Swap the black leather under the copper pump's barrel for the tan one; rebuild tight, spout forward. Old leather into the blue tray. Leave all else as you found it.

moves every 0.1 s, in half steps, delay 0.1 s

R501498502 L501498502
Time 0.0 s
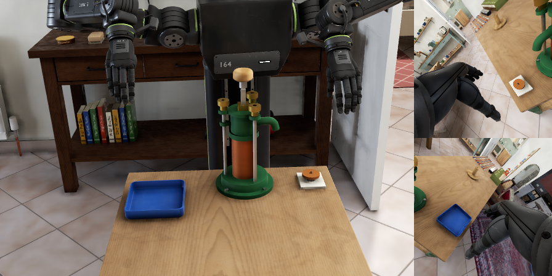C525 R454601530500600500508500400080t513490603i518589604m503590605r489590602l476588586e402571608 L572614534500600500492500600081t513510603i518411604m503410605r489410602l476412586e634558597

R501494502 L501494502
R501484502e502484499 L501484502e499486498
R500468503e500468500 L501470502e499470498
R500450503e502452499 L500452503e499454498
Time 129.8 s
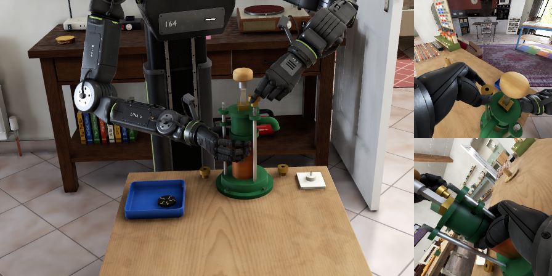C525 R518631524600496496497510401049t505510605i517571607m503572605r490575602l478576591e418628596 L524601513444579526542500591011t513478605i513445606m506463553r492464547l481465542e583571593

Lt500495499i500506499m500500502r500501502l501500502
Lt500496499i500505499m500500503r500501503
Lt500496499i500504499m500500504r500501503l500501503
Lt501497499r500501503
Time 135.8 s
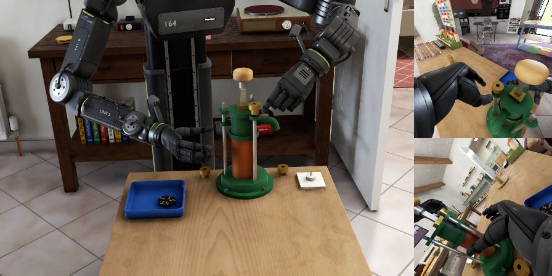C525 R497631524600496496496511401078t512494605i518584605m504585605r490585603l477583589e400624600 L530606511444579526542500591006t513474604i513446605m505463562r492466555l482467549e581573593

Lt499504501i499498501m500500501l500500501
L493498508
L481498517i499496501
L460498533
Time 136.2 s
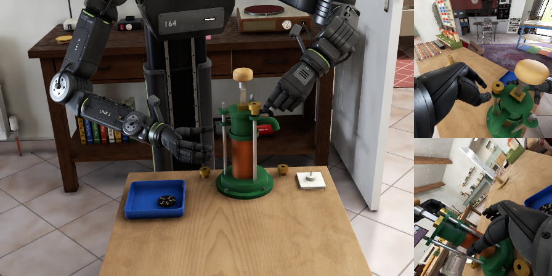C525 R497631524600496496496511401078t512494604i518584605m504585605r490585603l477583588e400624600 L530606511444579526542500591006t513474604i513447605m505464562r492466555l482467550e582573593

L435498553
L428498551
L435500527
L474498490i501508498
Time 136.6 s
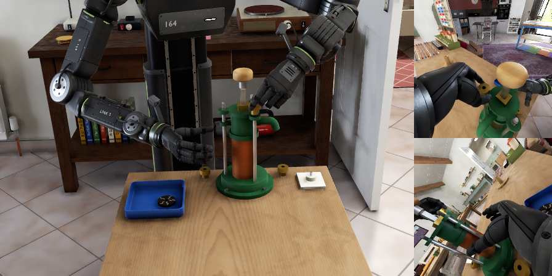C525 R497631524600496496496511401078t512494604i518584605m504585605r490585603l477583588e400624600 L522606516444579525541500591013t512476604i512439606m505463563r492466555l482467550e585574596

L525498450i500502499e462496467
L562500440t502498500e463494468
L580500453t501499500e477492480
L569498487i500499501
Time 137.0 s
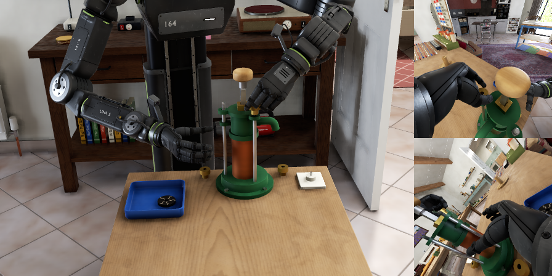C525 R497631525600496496496511401078t512494604i518584605m504585605r490585603l477583588e400624600 L522606512444579526542500591016t516483605i513446605m505464562r492466555l482467550e580574592

L528500526t497489498
L480500556t499497499
L436498567
L421496551
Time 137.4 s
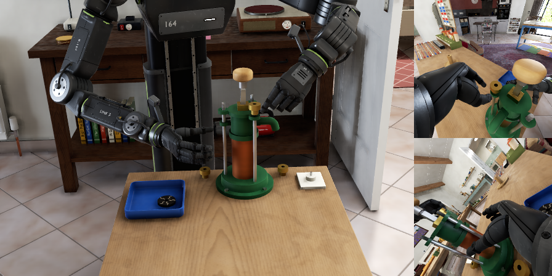C525 R497631524600496496496511401078t512494604i518584605m504585605r490585603l477583588e400624600 L529606513444579526541500591009t512475604i513444606m505464562r492466555l482467550e583573594

L425500520t500501501i501508499
L467498483i502514498
L521498449i500505499
L562500440i500501500
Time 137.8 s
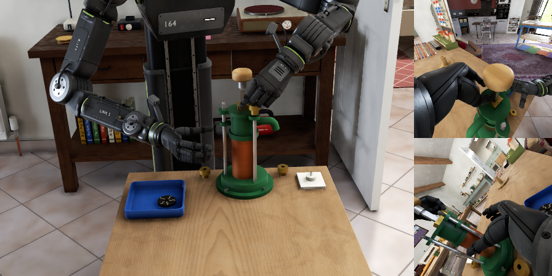C525 R497631525600496496496510401078t512494604i518584605m504585605r490585603l477583588e400624600 L519606516444579525542500591010t511478605i513446605m505464562r492466555l482467550e582574593

L580500456e479492483
L569498487i500499500
L528498526t497489498
L479500554t500497499
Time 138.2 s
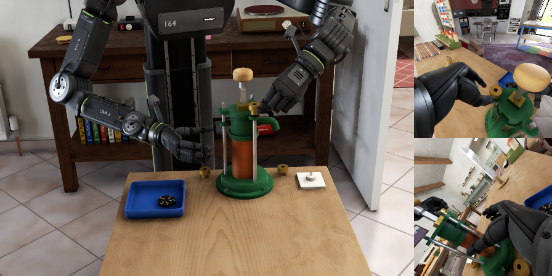C525 R497631524600496496496511401078t512494604i518584605m504585605r490585603l477583588e400623600 L529606510444579526542500591011t513478605i513445605m505464562r492466555l482467550e581573593

L436498567
L421496548
L425500520
L468498484i502513498
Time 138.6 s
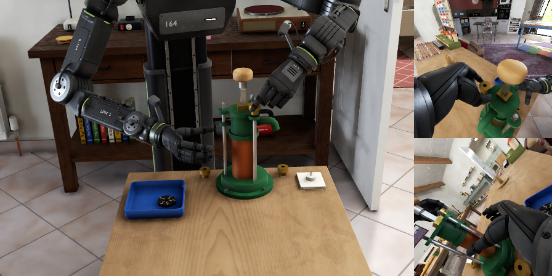C525 R497631524600496496496511401078t512494604i518584605m504585605r490585603l477583588e400623600 L523606517444579525541500591014t513476604i511434606m505464563r492466555l482467550e585574596

L522498450i501504499
L562500440i500501500
L579502455e478492482
L569498487i499499501
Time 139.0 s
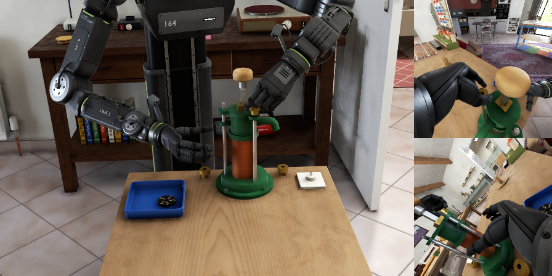C525 R497631525600496496496511401078t512494604i518584605m504585605r490585603l477583588e400624600 L522606512444579526542500591015t517482605i513446605m505464562r492466555l482467550e580574592

L528498526t496490498
L480498556t499497499
L436498567t500499500
L421498548
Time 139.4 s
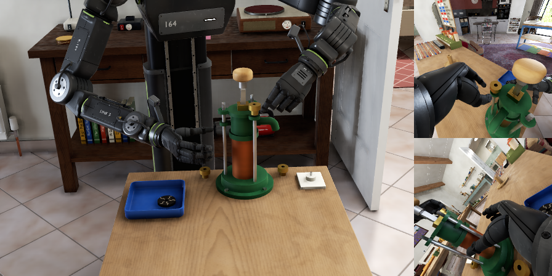C525 R497631524600496496496511401078t512494604i518584605m504585605r490585603l477583588e400624600 L528606514444579525541500591010t512476604i512443606m505464562r492466555l482467550e585574596

L425500520
L467498483i502514498
L521498449i501505499
R502500499 L559502439t502499500i500501500
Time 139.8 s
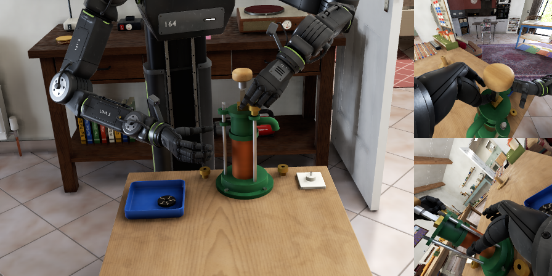C525 R497631525600496496496510401078t512494604i518584605m504585605r490585603l477583588e400624600 L518606517444579525541500591011t511478605i512444606m505464562r492466555l482467550e584574595

L580502456e479492483
L570498486t495494499i500499500
L531498524t494489498
L479498554t498496499
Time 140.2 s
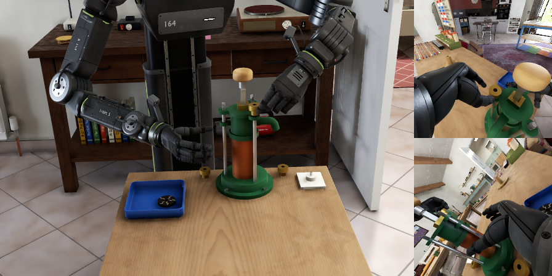C525 R497631524600496496496511401078t512494604i518584605m504585605r490585603l477583588e400623600 L529606510444579526542500591011t513478605i513445606m505464562r492466555l482467550e581573593

L436498567t500499500
L421496551
L426500522
L468498484i502513498
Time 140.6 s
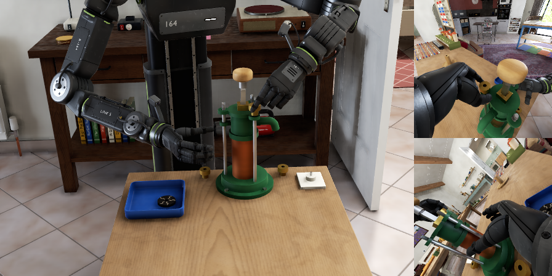C525 R497631524600496496496511401078t512494604i518584605m504585605r490585603l477583588e400623600 L521607518444579525541500591013t512476605i512439606m505464562r492466555l482467550e585574596

L521498449i500504499
L556504442i500501500
L572502465
L567498489e506492501
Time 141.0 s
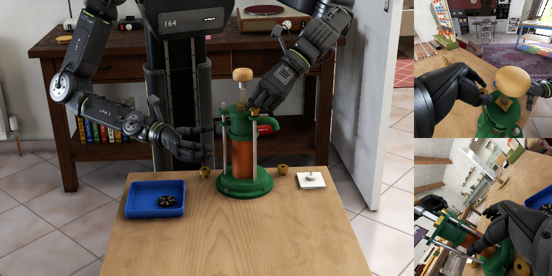C525 R497631524600496496496511401078t512494604i518584605m504585605r490585603l477583588e400623600 L522607512444579526542499591015t517482606i513446605m505464562r492466555l482467550e580574592

L542498503t496489498
L519498505t499496499
Lt500499500
hold
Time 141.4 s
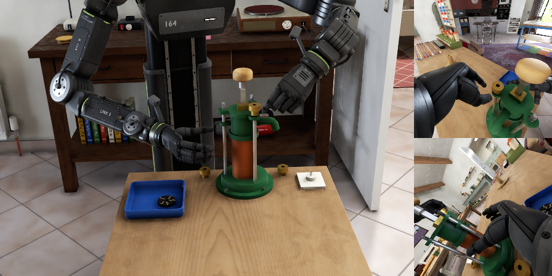C525 R497631524600496496496511401078t512494604i518584605m504585605r490585603l477583588e400624600 L530607511444579526542500591008t512475604i513445605m505464562r492466555l482467550e581573593

Lt500501500
Li499500500
hold
hold
R500500500
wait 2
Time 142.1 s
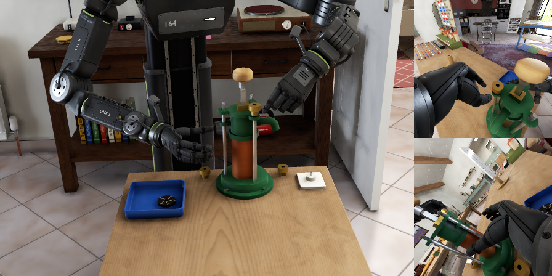C525 R497631524600496496496511401078t512494604i518584605m504585605r490585603l477583588e400623600 L530607511444579526542500591009t512476604i512445605m505464562r492466555l482467550e581573593

hold
hold
Ri499501500m500496500
Rt500499500i498502500m500480495r500486500l500496502
Rt500497499i496503499m501459480r500464489l503473503
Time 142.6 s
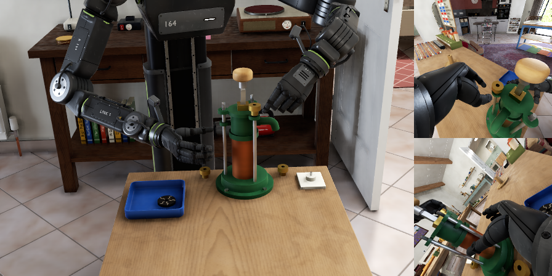C525 R497631524600496496496511401076t512493604i517586605m504578605r490582603l477583589e400624600 L530607511444579526542500591009t512476604i512445605m505464562r492466555l482467550e581573593

Rt500496499i496503499m501459467r502451465l506453488
Ri498502499m500473463r502464458l505456467
Ri498502499m500490479r501484467l501476462
Rm501497492r501497486l501496474
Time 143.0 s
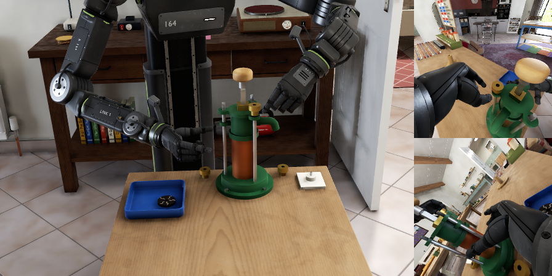C525 R497631524600496496496511401060t512490603i513588604m504537567r491534563l481532562e400624600 L530607511444579526542500591009t512476604i512445605m505464562r492466555l482467550e581573593

Rm501499496r500499494l501500490
Rt501502501i500497501r500501496l501501495 L503498500t500502500i500498500
R494500505500500507500t500503501m500500497 L524496494498498501500t500508500i500492500
R486500511499498518500t500502500i500494501r500501498 L549496488498496501500t500502500i500498500
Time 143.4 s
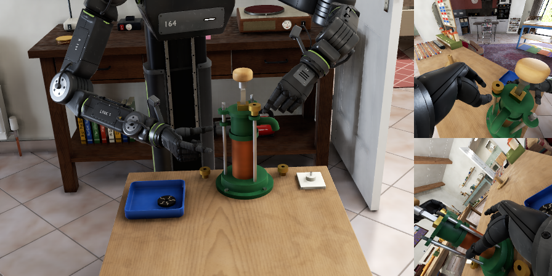C525 R497631524600496496496511401059t513490604i513588604m505536563r491533557l482533551e400624600 L531607511444579526542500591011t512477604i513444605m505464562r492466555l482467550e581573593

R478502517498498530500t500505501i500494501 L558504500494484502500t500506500i500494500
R474502522497498538500t500506500i500494500 L552516525490470503500t500505500i500495500
R470504526497498542500t500507500i500494500 L541522547485460504500
R469504529498498547500t500507500i500493500e437426450 L535526559484456505500
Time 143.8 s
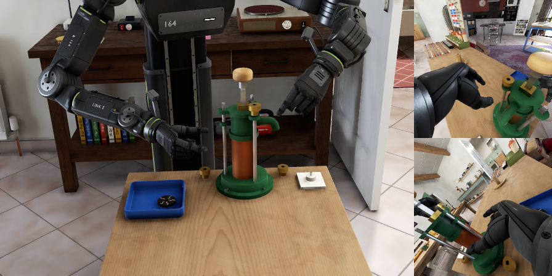C525 R493632527599516497495509400047t513498604i513579605m505536563r491534555l482533550e391616596 L540609512440579514529505596022t512485604i513436605m505464563r492466555l482467550e589576601

R468504527498496547500t500505500i500494500 L530526562485456507500
R467506526498498547500t500508500i500494500 L529528561485456507500
R470508523500498546500t500511500i500495500 L528528562485456507500
R476512524500500546500t500507500i500495500 L528528562485458507500
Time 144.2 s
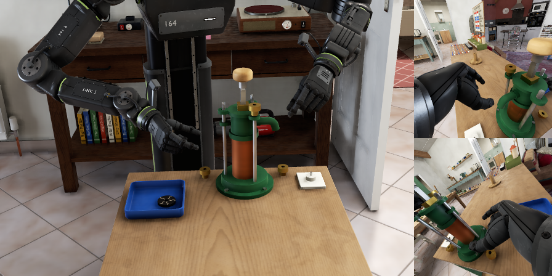C525 R488634531592538497494507400037t513505604i513572605m505536563r491534555l482533550e384607590 L544613519438578494506513599024t512486604i513435605m505464563r492466555l482467550e598576613

R490524520500504546500i500495500 L522530564486458508500
R508536517500508546500t500503500i500495500 L516534561489458509500
R527548512499514544500t500503500 L509542551493456508500e503566569
R536554507499518541500i500497500e570548473 L503554540499456508500
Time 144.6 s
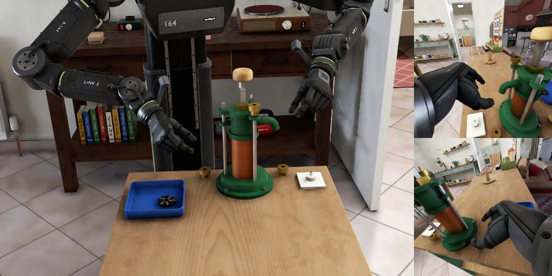C525 R486639534579560495490504401027t513511604i513566605m505536563r491534555l482533550e383602585 L548618529439575473481520596024t512486604i513435605m505464563r492466555l482467550e604578628

R536552505500518536500t501517497i501483497m500500498r500500498l500500499 L496566528503454508500
R532544503499516528500t500502500i500497500m500500499r501500500l500499500 L489574519509456508500
R521528504499510518500t500499500i500503500r500500501 L484578512513456507500
Ri499509501m500500501r500500501 L479580509518458507500
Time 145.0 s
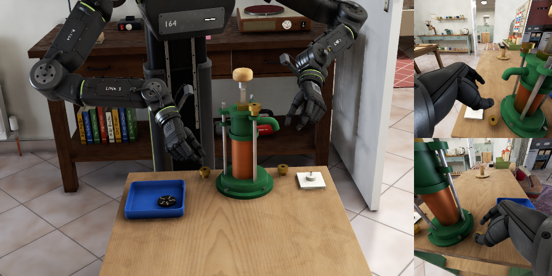C525 R492648534565575487480501402014t513520604i513557605m505536562r492534555l482533550e393610582 L548629533444573460457516589024t512486604i513435605m505464563r492466555l482467550e602591635

L478582507518460507500
L475582507518462507500e450564488
L478572507516466505500
L482560506514472505500
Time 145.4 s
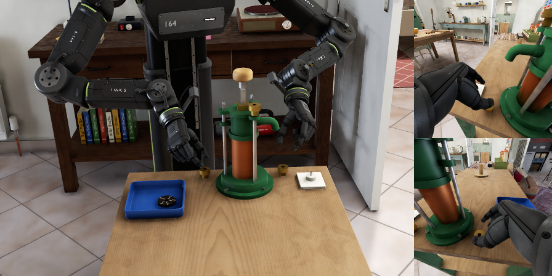C525 R492649534563576486479500402023t513515604i512565605m505536562r492534556l482532550e396612581 L544644534451575456436504577024t512486604i513435605m505464563r492466555l482467550e592606635

L488540504510482503500
L492520503506490501500
L497506502
hold
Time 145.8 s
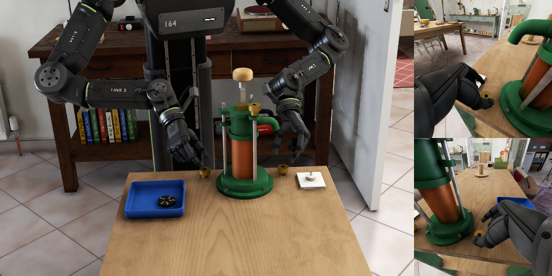C525 R492649534563576486479500402023t513514604i512565605m505536562r492534556l482532550e396612581 L543649534454577455430500571024t512486604i513435605m505464563r492466555l482467550e588609634

hold
hold
hold
L500498500
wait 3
R501514502 L500512500
R500526503 L500526500
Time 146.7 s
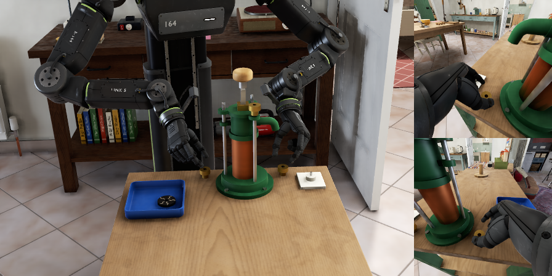C525 R492649534563576486479500402023t513514604i512565605m505536562r492534556l482532550e396612581 L543649534454577455430500571024t512486604i513435605m505464563r492466555l482467550e588609634

R501534504 L500534500
R500532503 L500532500
R500528503 L498526501
R500522503 L500522503
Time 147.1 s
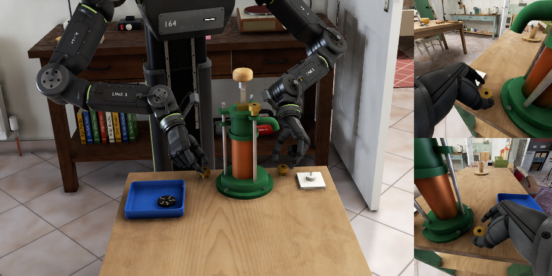C525 R493655534563576486479500402023t513514604i512565605m505536562r492534556l482532550e397614583 L543654534454577455430500572024t512486604i513435605m505464563r492466555l482467550e586612634

R500514503 L500514503
hold
hold
Rt500503500i500498500 Lt501496500i500503500
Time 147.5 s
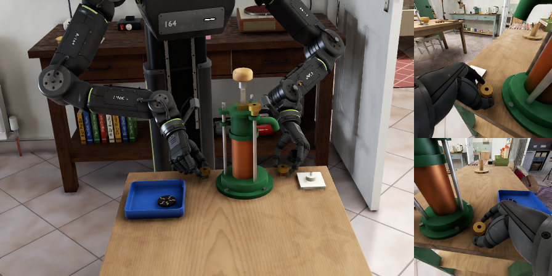C525 R493657534563576486479500402023t513514604i512565605m505536562r492534556l482532550e398614584 L543657534454577455430500571024t512486604i513435605m505464563r492466555l482467550e586612634

Rt500508500i500492500 Lt501491500i500509500
Rt500512500i500489500 Lt500493500
Rt500501500i500497500 Lt500493499i500507499m500500499l500500499
Rt500507499i501493499m500500499r500500499l500501499 Lt500499500i500502500m500499500
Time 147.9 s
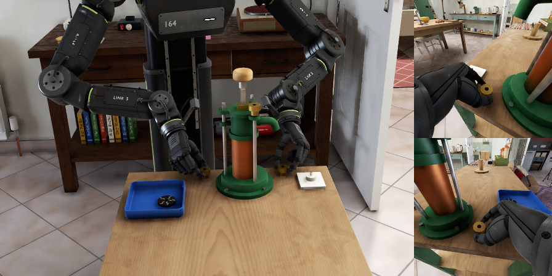C525 R493657534563576486479500402012t513522604i512557605m505536562r492534556l482532550e398614584 L543657534454577455430500571014t513479604i513442606m505464562r492466555l482467550e586612634

Rt501514496i502486496m500500497r500500497l501500498 Lt501495499i501507498
Rt502520494i503481494 Lt501488497i502515496m500500498r500500498l500500498
Rm500500497l501500498 Lt502480494i503521493m500500497
Rt502520494i503481493m500500497r500500498l501500498 Lt502480493r500500498l501500498
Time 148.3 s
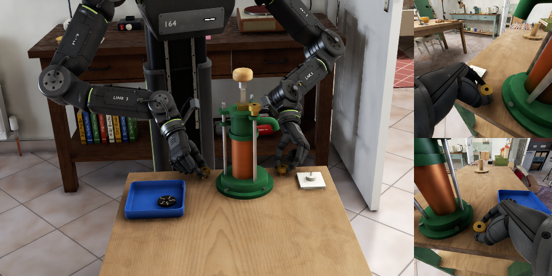C525 R493657534563576486479500402010t513524604i513556605m505536560r492534553l483533548e398614584 L543657534454577455430500571012t513478604i513445605m505463561r492466554l482467549e586612634

Rr500500498 Lt502479493m500500497r500500498l501499498
R500496500i502480493m500500497r500500498l500500498 L500494500r500500498
R500480500r500500498l500500498 L500478500i503519493m500500497r500500498l500500498
R500458500e494484482 L500456500r500500498l500500498
